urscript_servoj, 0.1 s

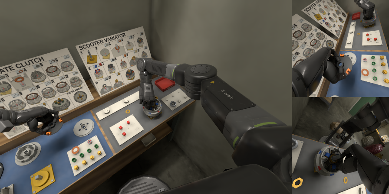R joints 75 12 -97 39 112 -101 -151, 483 -144 77, 1 10 -99, -100 9 0, 0, tips 15 36 124, 16 59 126, 6 44 72, -10 40 64, -21 39 58. L joints 56 74 -70 104 98 -44 -11, 423 300 157, -13 -18 -97, -82 57 0, 11, tips 17 -28 107, 18 -64 108, 6 -46 62, -10 -43 56, -22 -42 51. Torso joints 378. Base. Head -15 50. Camera 67 -18 666, 62 -17 -77, -26 -97 0
servoj([1.3016, 0.2154, -1.7017, 0.6722, 1.9615, -1.7576, -2.6383]) # right
rq_move(255) # right
set_thumb([0.015, 0.036, 0.124]) # right
set_index([0.016, 0.059, 0.126]) # right
set_middle([0.006, 0.044, 0.072]) # right
set_ring([-0.010, 0.040, 0.064]) # right
set_little([-0.021, 0.039, 0.058]) # right
servoj([0.9723, 1.2997, -1.2219, 1.8187, 1.7067, -0.7760, -0.1976]) # left
rq_move(225) # left
set_thumb([0.017, -0.028, 0.107]) # left
set_index([0.018, -0.064, 0.108]) # left
set_middle([0.006, -0.046, 0.062]) # left
set_ring([-0.010, -0.043, 0.056]) # left
set_little([-0.022, -0.042, 0.051]) # left
set_torso([0.378])
set_base([0.000, 0.000, 0.0000])
set_head([-0.2624, 0.8721])

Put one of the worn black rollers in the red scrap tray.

servoj([1.3115, 0.2299, -1.6960, 0.7014, 1.9616, -1.7621, -2.6213]) # right
set_thumb([0.016, 0.047, 0.121]) # right
set_index([0.018, 0.047, 0.122]) # right
set_middle([0.006, 0.044, 0.069]) # right
set_ring([-0.010, 0.040, 0.061]) # right
set_little([-0.020, 0.039, 0.056]) # right
servoj([0.9730, 1.3006, -1.2216, 1.8202, 1.7062, -0.7768, -0.1963]) # left
rq_move(255) # left
set_thumb([0.017, -0.038, 0.102]) # left
set_index([0.020, -0.054, 0.103]) # left
set_ring([-0.011, -0.042, 0.056]) # left
set_little([-0.021, -0.041, 0.051]) # left
set_base([0.000, 0.000, -0.0001])
set_head([-0.2624, 0.8705])
